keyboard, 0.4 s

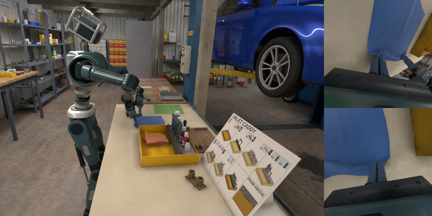R -160 562 1311, 34 94 5, 16 -1 -99, 3. L -159 556 1510, 10 79 -60, 14 -61 -78, 2. Base. Camera 588, 1 31 95, 100 -4 0

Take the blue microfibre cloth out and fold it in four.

R> a3 f1 s1 x3 L> a3 w1 x2
